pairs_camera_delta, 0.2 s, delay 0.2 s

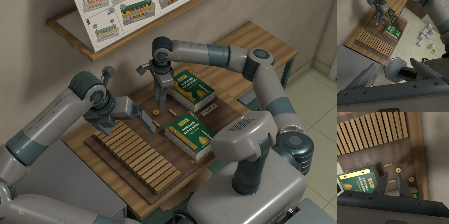R -34 -41 1916, -5 68 73, -37 -69 62, 34. L -111 52 1421, 32 42 85, 94 -6 -33, 128. Base. Camera 1512, 5 -67 -74

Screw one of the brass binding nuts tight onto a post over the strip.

R: position x=-17 y=+19 z=+56 rotation rx=+2.1 ry=-12.4 rz=-14.0 | L: position x=+0 y=+0 z=+0 | base forward=+0 left=+0 turn_left=+0.0
